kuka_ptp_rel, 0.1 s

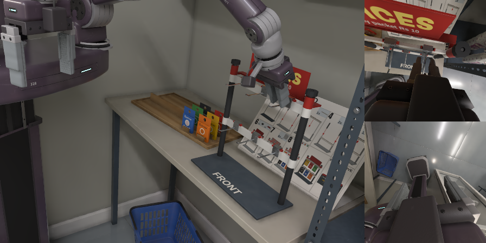R joints 0 0 -6 140 1 46 0, 299 -186 418, 0 1 -100, 0 -100 -1, 94. L joints -1 58 -9 79 138 -45 -90, 633 282 325, 26 47 -85, 87 -50 -1, 22. Torso joints 861. Base. Camera 767 -573 601, -40 82 -41, 88 47 10

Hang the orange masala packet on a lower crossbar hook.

R: PTP_REL {A1 -0.07, A2 0.06, A3 0.00, A4 -0.06, A5 -0.02, A6 0.01, A7 0.08}
L: PTP_REL {A1 -0.62, A2 -1.86, A3 0.30, A4 2.08, A5 -0.40, A6 -0.13, A7 1.48}
